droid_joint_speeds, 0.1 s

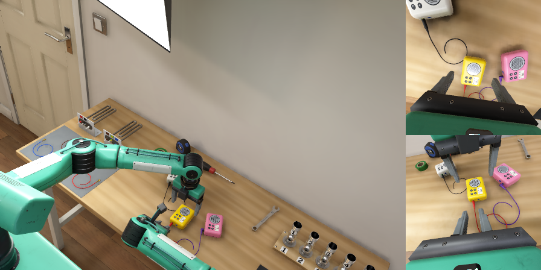R joints 66 28 -91 121 20 -89 89, 558 -41 75, 72 5 -69, 7 -100 -1, 26. L joints 80 3 -85 60 81 -90 61, 681 -50 80, -5 0 -100, 7 -100 0, 91. Torso joints 610. Camera -81 -498 1213, 66 37 -66, 57 -81 13

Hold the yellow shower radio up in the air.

[0.00, 0.00, 0.00, 0.00, 0.00, 0.00, 0.00, 0.76, -0.03, -0.01, -0.01, -0.02, -0.02, 0.03, -0.01, 0.17, -0.001]
